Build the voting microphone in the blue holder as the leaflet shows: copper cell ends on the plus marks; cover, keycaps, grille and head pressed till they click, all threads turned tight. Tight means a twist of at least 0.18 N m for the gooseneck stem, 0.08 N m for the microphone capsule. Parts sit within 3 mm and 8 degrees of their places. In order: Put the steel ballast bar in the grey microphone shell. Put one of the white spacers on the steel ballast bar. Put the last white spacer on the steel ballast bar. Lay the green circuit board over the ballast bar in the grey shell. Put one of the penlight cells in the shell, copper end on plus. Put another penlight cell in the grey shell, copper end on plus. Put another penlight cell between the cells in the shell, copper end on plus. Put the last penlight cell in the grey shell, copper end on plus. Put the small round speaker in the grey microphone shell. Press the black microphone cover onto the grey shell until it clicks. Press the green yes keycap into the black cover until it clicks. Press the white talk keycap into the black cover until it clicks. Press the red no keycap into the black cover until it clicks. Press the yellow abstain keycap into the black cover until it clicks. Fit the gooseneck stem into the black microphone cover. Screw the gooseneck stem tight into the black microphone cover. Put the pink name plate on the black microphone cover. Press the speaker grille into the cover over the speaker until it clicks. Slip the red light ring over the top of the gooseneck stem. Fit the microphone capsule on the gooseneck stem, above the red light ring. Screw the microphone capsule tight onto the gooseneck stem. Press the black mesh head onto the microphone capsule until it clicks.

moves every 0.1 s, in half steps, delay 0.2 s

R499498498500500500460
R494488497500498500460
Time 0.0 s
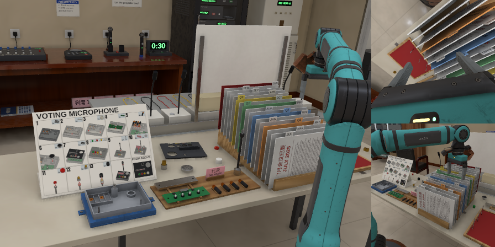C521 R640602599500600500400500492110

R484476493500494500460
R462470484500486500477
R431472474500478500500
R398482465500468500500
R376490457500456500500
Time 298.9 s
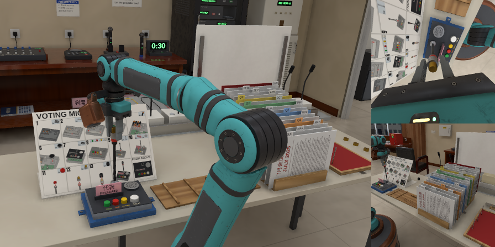C521 R451624525501600500579500439033

hold
R499498498500500500467
hold
hold
hold
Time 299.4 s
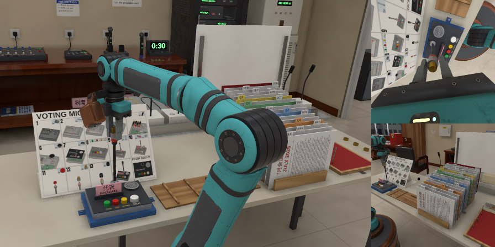C521 R451624525501600500579500439025

R501498497500524500500
R501498497500568500500
R501500497500606500500
R502500499500622500500
R502500499501626502500
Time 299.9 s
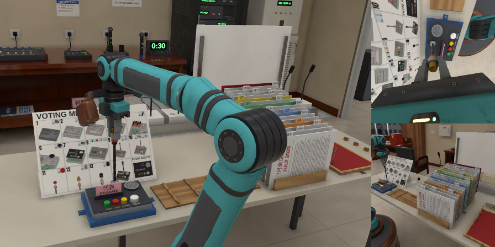C521 R451624525501600500562499421024

R501500497502628499500
R501500497502628499500
R501500497502628499500
R503500496502610499500
R501500497502582499500
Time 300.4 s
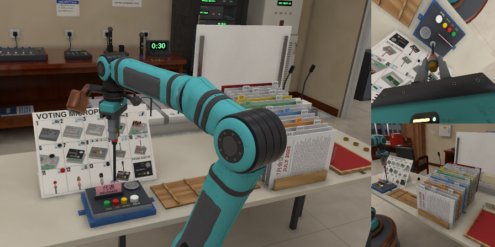C521 R451624525500600499467500406024

R501500497502558499500
R503498496500546500500
R503498496500542500500
R501500497502542499500
R501500497502558499500
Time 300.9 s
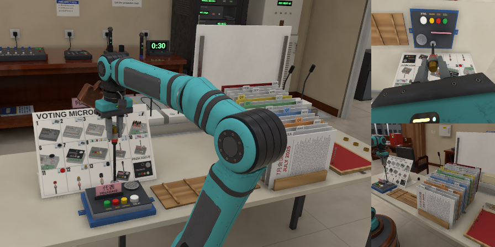C521 R451624525500600500422500437024

R503500496500586500500
R503500496500612500500
R503500496500624500500
R501500497502626499500
R501500497500626500500
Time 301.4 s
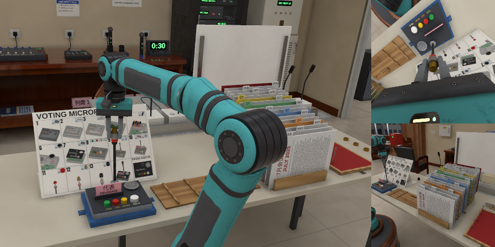C521 R451624525499600500400499499024

R501500497500612500500
R501500497500582500500
R501500497499556498500
R501500497499544498500
R501500497500542500500
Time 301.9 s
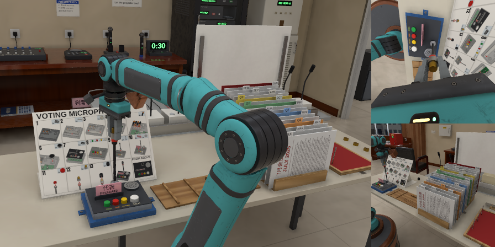C521 R452624525499600501433499574024

R501500497500542500500
R501500497500558500500
R501500497499586498500
R501500497500612500500
R501500497500622500500
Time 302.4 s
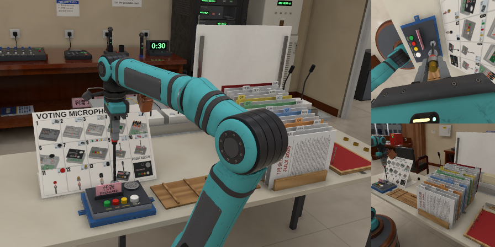C521 R452624525500600501467499594024

R501500497500616500500
R501500497500600500500
R501500497500570500500
R501500497500536500500
hold
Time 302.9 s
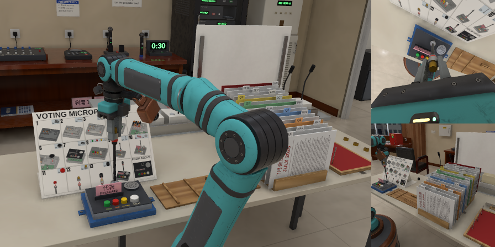C521 R452624525500600501546499589024

R501500497500502500500
hold
hold
R501500497500500500510
R501500497500498500509
hold
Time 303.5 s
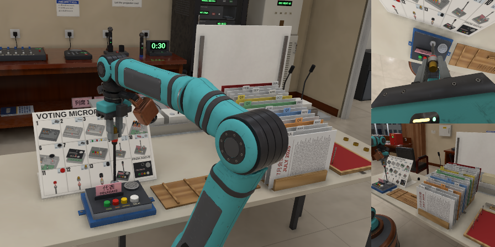C521 R452624525500600501560499580024

hold
R499498498500476500500
R499498498499434498500
R500498500499396498500
R502498499500380500500
